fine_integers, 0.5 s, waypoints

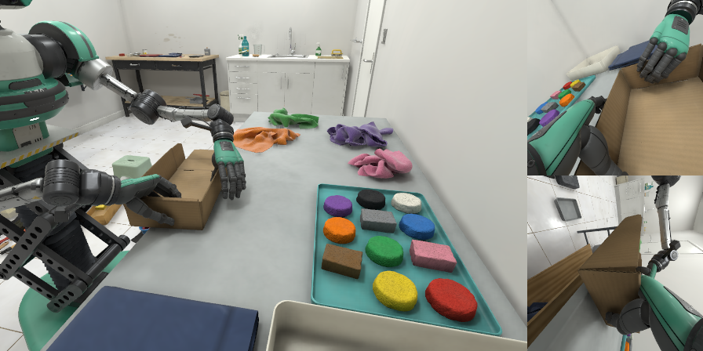R 566 -159 852, 69 10 -71, -10 99 4, 5, tips 17 35 125, 21 55 124, 5 56 125, -12 57 121, -27 57 109. L 624 0 839, -7 -27 -96, -59 79 -18, 96, tips 16 27 115, 21 -120 115, 4 -120 117, -12 -121 113, -28 -116 93. Base. Camera 879 -610 1228, -18 86 -47, 98 21 0
56609,-15889,85204,-1042,23637,997,530,1652,3513,12457,2077,5490,12440,454,5595,12461,-1212,5681,12111,-2715,5672,10942,62436,-5,83857,9038,-28257,3544,9600,1590,2688,11460,2120,-11956,11525,415,-11988,11684,-1232,-12065,11310,-2805,-11607,9326,0,0,0

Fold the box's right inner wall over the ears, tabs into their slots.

57019,-15853,83007,-1137,23465,1029,35,1625,4997,11976,2056,5127,12325,456,5384,12383,-1204,5559,12059,-2715,5475,10840,62309,-165,82721,9090,-28140,4055,9600,1990,2429,11593,2158,-11894,11589,419,-12000,11681,-1235,-12077,11305,-2833,-11758,9266,24,1,-2
